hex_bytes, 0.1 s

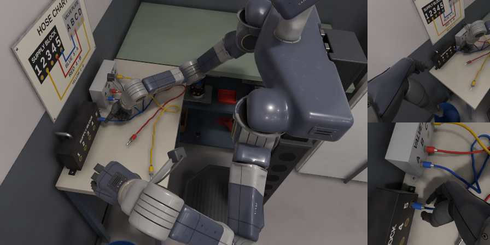R -264 860 672, -65 66 -37, 13 57 81, 10, tips 16 29 124, 15 65 126, 6 44 75, -10 40 66, -21 39 59. L -106 585 267, 1 96 28, 84 14 -52, 96, tips 15 12 123, 21 -106 124, 4 -106 125, -13 -107 122, -28 -104 102. Base. Camera 909, 4 79 61, 100 -5 0

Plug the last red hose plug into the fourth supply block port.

8047EB7D8800800800E6C800800800800800800800800800800800800800800800800800800800800800000800800800800800800800800800800800800800800800800800800
